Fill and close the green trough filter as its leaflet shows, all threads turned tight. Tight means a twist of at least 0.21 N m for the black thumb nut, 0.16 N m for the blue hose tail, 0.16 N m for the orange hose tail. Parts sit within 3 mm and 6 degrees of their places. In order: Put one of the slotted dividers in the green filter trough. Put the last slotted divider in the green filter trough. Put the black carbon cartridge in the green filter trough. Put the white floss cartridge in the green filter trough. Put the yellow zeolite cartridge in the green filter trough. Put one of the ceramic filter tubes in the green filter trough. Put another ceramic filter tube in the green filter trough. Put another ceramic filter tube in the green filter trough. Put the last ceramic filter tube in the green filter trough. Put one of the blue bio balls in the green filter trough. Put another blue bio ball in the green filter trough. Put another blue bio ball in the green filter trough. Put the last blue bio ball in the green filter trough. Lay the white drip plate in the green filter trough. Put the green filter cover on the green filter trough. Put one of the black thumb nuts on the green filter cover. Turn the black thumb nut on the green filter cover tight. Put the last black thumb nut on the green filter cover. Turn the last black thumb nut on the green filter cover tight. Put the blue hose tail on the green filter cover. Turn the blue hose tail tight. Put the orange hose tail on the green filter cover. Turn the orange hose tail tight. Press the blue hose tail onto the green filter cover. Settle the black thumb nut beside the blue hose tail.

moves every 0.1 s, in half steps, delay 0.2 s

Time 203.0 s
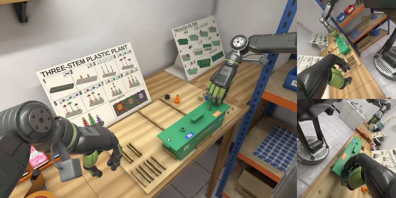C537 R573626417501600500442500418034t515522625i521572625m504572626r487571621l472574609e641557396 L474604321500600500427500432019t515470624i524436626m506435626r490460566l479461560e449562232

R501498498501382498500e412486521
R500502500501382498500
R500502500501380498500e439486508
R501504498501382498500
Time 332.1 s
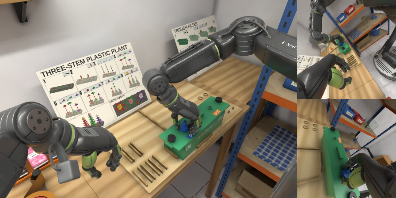C537 R530627378501600501600499505024t515527624i521565626m504567625r487565622l472566609e570552394 L474604320500600500427501432019t515470624i524436626m506435626r490460566l479461560e449560231

R503498499499530502500t501518495i500491497m500495498e505502503
R505498498499574502500i499491497
R507498499500600500500i499490497m500494498r500499500l500499500e530516516
R505498498500608500500t502517495
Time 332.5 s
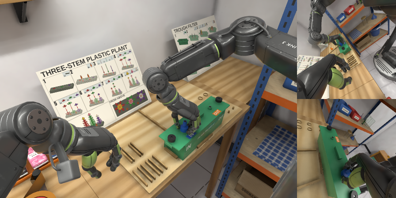C537 R530627378501600500599499489020t515529624i522563625m504565625r487559622l473561609e570552395 L474604320500600500427501432019t515470624i524436626m506435626r490460566l479461560e449560231

R505498498502608501500e560510523
R505498498501608503500
R504498497499608502500e579500522
R503498499499608502500
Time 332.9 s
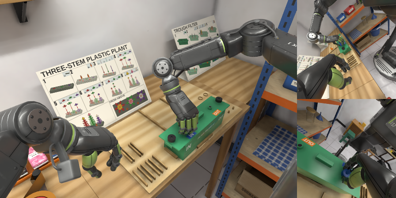C537 R531627378501600501561500421019t514529624i521563625m504565625r487558622l473560609e580555399 L474604320500600500427501432019t515470624i524436626m506435626r490460566l479461560e449560231

R503498499500610500500e594496515
R503498499500608500500
R503498499502608501500e592482502
R502498501502608501500
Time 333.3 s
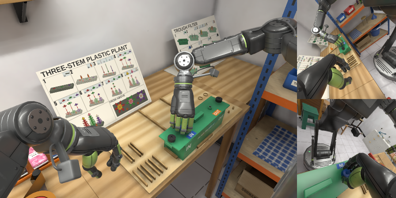C537 R531627377502600499484500401019t514530624i522563626m504565625r487558622l473560609e599555403 L474604320500600500427501432019t515470624i524436626m506435626r490460566l479461560e449560231

R502498501501594503500t504516496e563468493
R502498501503572504500
R501498503502556501500
R501500503503552499500e498446492
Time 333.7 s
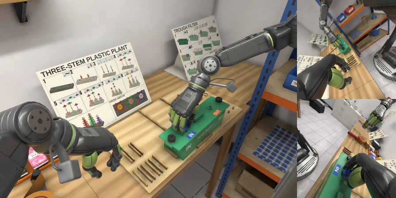C537 R531627377501600499423500437019t515530624i522564626m503565626r487558622l473560609e615550403 L474604320500600500427501432019t515470624i524436626m506435626r490460566l479461560e449560231

R502500501503550499500
R502498501502544501500t501515495i499488496e490462493
R503498499502540501500e507506499
R503500499500540500500e524540506
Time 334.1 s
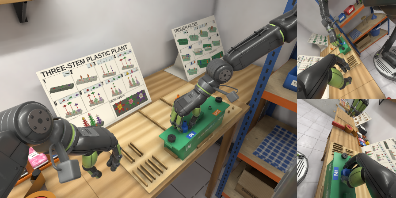C537 R531628377501600499405501470019t516530624i522564626m504565626r487558622l473560609e616540401 L474604320500600500427501432019t515470624i524436626m506435626r490460566l479461560e449560231

R502498501500542500500e526554507
R503498504502540501500e516552504
R503498504503524499500
hold
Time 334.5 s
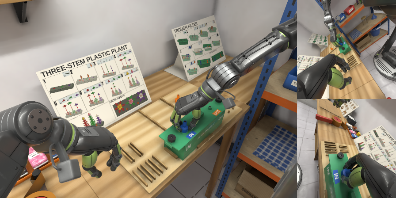C537 R531628376500600499400500499019t516530624i522564626m504565626r487558622l473560609e620545402 L474604320500600500427500432019t515470624i524436626m506435626r490460566l479461560e449560231

R503498504500502500500
R504498502
hold
Rt501511497i499492498m501495498
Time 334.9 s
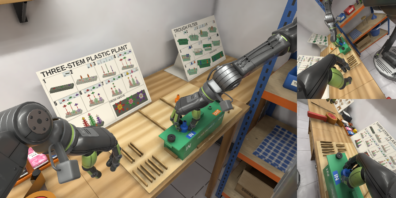C537 R531628377500600499400500506019t515530624i522564626m504565626r487558622l473560609e621549402 L474604320500600500427501432019t515470624i524436626m506435626r490460566l479461560e449560231

R502498501t500503499i500498499m500499499
R502498501501494498500t500499500i500501500m500501500r500501500l500501500
R502496501501474498500t500497500i500503500m500503500r500504500l500504500
R503496499500454500500t500495500i500505500m500505500r500507500l500507500
R503496499500448500500t500493500i499507500m500506500r500509500l500509500
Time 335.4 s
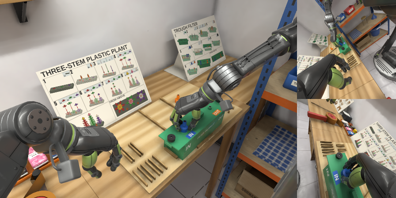C537 R531628377501600499400501505021t515529624i522565626m504566626r487558622l473560609e620549402 L474604320500600500427500432019t515470624i524436626m506435626r490460566l479461560e449560231

R502498501500450500500t500495500m500503500r500509500l500509500e488494501
R502500501500452500500t500498500i499502500r500507500l500507500e502534505
R503500499499466502500
R503500499499484502500
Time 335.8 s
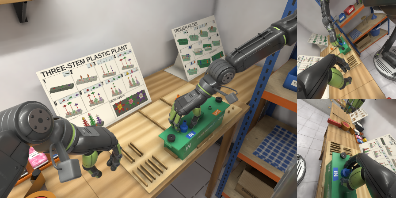C537 R531627377501600500404501471034t515523624i521572626m504572626r487567622l473569609e618543402 L474604320500600500427500432019t515470624i524436626m506435626r490460566l479461560e449560231

Ri500499500
R502498496
hold
hold
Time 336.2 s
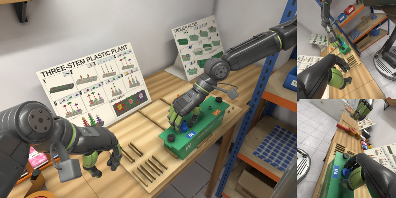C537 R531628377501600499410500456034t515522624i521572626m504571626r487571622l473573609e619548402 L474604320500600500427500432019t515470624i524436626m506435626r490460566l479461560e449560231

hold
hold
R502498496
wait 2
R500498500t500502501i500497500m500497500r500497500l500498500
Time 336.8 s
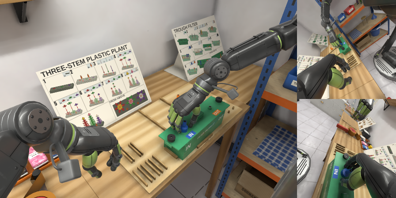C537 R531628377501600499410500456034t515522624i521571626m504571626r487571622l473573609e619548402 L474604320500600500427500432019t515470624i524436626m506435626r490460566l479461560e449560231

Rt500511501i500487500m500487500r500488500l500489500
R500498500500502500500t500512500l500489500
Rt500506499i500496499m500497499r500493500
Rt501512495i499495497m501498497r500498500
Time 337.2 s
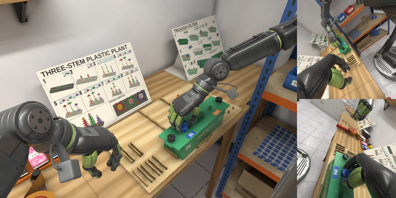C537 R531627377501600499410500456023t515527625i521565626m504565626r487564622l472567610e619548402 L474604320500600500427500432019t515470624i524436626m506435626r490460566l479461560e449560231

R503500499500502500500t502522492i499491496m501496497
Rt502525490i499487495m501493497
R501496498500506500500t502524492
R501498498500522500500t502520493i499488496r500499500l500499500e501492498
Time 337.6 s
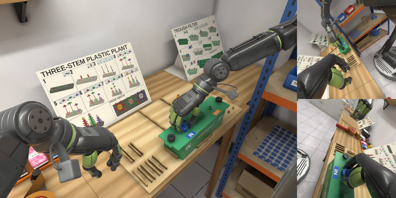C537 R531628377501600499409500458020t515530624i521564625m504565625r487560622l473562610e619548402 L474604320500600500427500432019t515470624i524436626m506435626r490460566l479461560e449560231

R501498498501540498500t502516495i499490497m500494498e512504499
R501500498501552498500e518528501
R501502498500560500500t504518495m500493498e518554501
R500502500502568501500t506521493i499489497
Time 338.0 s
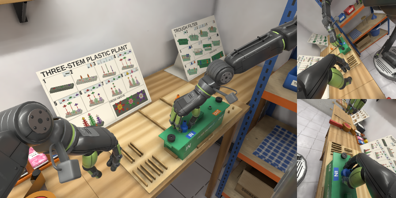C537 R531628377501600499403501476020t513530624i521564625m504565625r487559622l473561610e620548402 L474604320500600500427500432019t515470624i524436626m506435626r490460566l479461560e449560231

R501502503502574501500t508524492i499488496m500492497e495556502 Le501500503
R501502503502580501500t510524491m500491497
R501500503500562500500t512524492
R501500503500530500500i498487496
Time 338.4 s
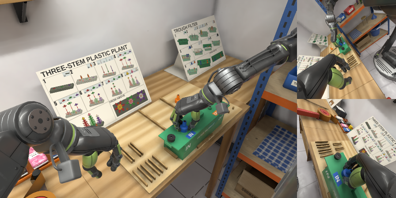C537 R530628377500600499403500526018t509531623i522563625m504565625r487559622l473561610e622559402 L474604320500600500427500432019t515470624i524436626m506435626r490460566l479461560e449560231

Rt514524492
Rt515525491
R502500501501502498500
R502500501501516498500t516525491
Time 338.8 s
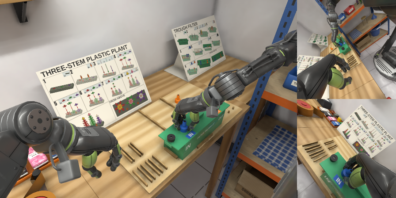C537 R530628377499600499411500545018t508531623i522563625m504564625r487559622l473561610e619563403 L474604320500600500427501432019t515470624i524436626m506435626r490460566l479461560e449560232

R502500501501538498500
R502500501500540500500t517525491
R502500501500522500500
Rt519525491
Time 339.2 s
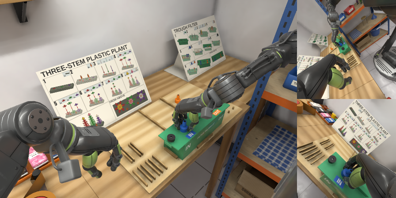C537 R530628377500600500419500558018t508531623i522563625m504564625r487559622l473561610e616564403 L474604320500600500427500432019t515470624i524436626m506435626r490460566l479461560e449560232

hold
hold
R503500499500516500500
R503500499500540500500
R502500501500540500500e456504501
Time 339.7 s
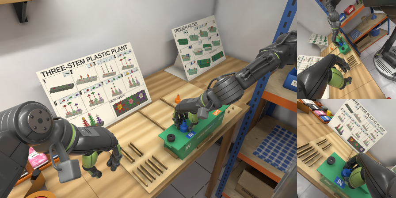C537 R530628377500600500422500562018t508530623i522563625m504565625r487559622l473561610e613565403 L474604320500600500427500432019t515470624i524436626m506435626r490460566l479461560e449560231

R504500502501522498500
Rt498513495m501489496
Rt490506498i500492497m501493498r500497500l500497500
hold
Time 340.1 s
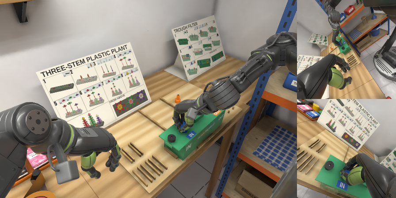C537 R529628376500600500436500577000t529548618i520557624m503562625r487559622l473561610e606566403 L473604320501600500427501432019t515470624i524436626m506435626r490460566l479461560e449560231

Rt490505498i500492497m501493498
Rt490506498i499491497r500498500l500498500
R506500501 Le499514502
R500498500t491505498
